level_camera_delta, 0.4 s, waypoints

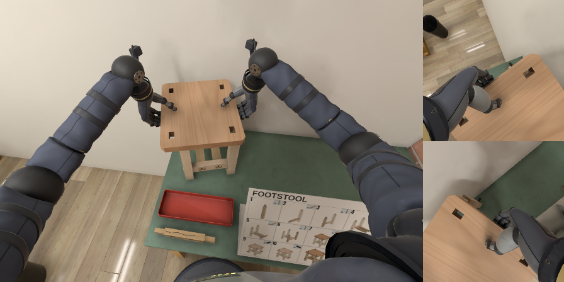R 61 489 511, -72 69 9, 69 68 25, 37, tips 15 24 124, 21 81 125, 4 71 125, -12 72 121, -27 77 109. L -147 487 485, 67 70 25, 73 -68 -7, 37, tips 15 -24 124, 21 -81 125, 3 -71 125, -12 -71 121, -28 -76 109. Base. Head -14 54. Camera 842, 0 81 59, 100 0 0

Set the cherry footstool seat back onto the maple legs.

R519522542501498498485t501517496i500490500m501489496r500498499l500498500 L520520537500496502485t498484496i500510499m501510496r500502500l501502500 B500500500
